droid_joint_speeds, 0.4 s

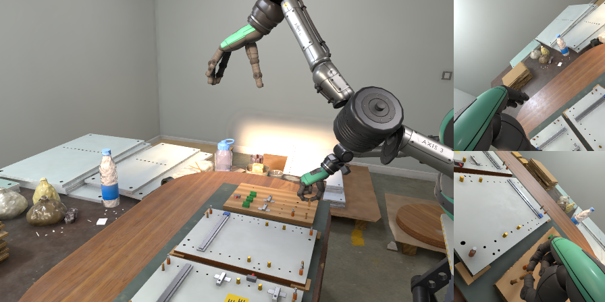R joints 18 60 -31 111 54 -53 10, 464 -249 286, 2 0 -100, 90 43 2, 0, tips 17 36 106, 19 54 108, 7 44 64, -10 42 57, -22 41 52. L joints 108 14 -49 50 52 -103 25, 597 142 768, 0 0 -100, -100 0 0, 96, tips 15 12 123, 21 -106 124, 4 -106 125, -13 -107 122, -28 -104 102. Torso joints 408. Base. Camera 247 919 884, 41 -85 -33, -90 -44 2

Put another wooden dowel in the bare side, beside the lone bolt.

[-0.02, -0.40, -0.23, 0.31, -0.72, -0.28, 0.53, 1.00, 0.000, 0.000, 0.000, 0.000, 0.000, 0.000, 0.000, 0.000, 0.000, 0.000, 0.000, 0.000, 0.000, 0.000, 0.000, 0.00, 0.00, 0.00, 0.00, 0.00, 0.00, 0.00, 0.00, 0.000, 0.000, 0.000, 0.000, 0.000, 0.000, 0.000, 0.000, 0.000, 0.000, 0.000, 0.000, 0.000, 0.000, 0.000, 0.000, 0.000, 0.000, 0.000]
